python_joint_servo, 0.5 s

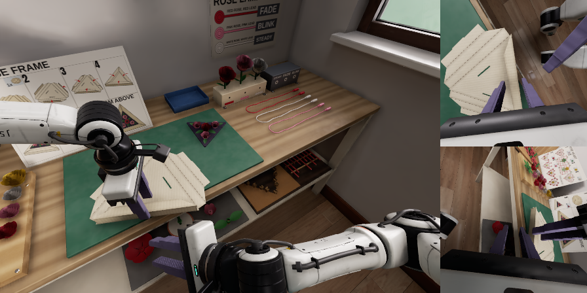R joints 41 27 -88 132 10 -59 -9, 297 114 801, 36 71 -60, 78 13 62, 32. L joints 104 38 -117 113 -86 69 -16, 408 156 815, 0 0 -100, -100 -4 0, 46. Torso joints 302. Base. Head -6 46. Camera 150 -8 1272, 69 -7 -72, -10 -99 0
right.servo_j([0.712, 0.476, -1.544, 2.298, 0.173, -1.028, -0.161])
right.gripper.move(0.032)
left.servo_j([1.816, 0.655, -2.040, 1.965, -1.506, 1.205, -0.280])
left.gripper.move(0.046)
torso.move(0.302)
base.move(0.000, 0.000, 0.000)
head.move(-0.101, 0.800)

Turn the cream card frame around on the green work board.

left.servo_j([1.774, 0.645, -2.059, 1.951, -1.549, 1.173, -0.270])
left.gripper.move(0.024)
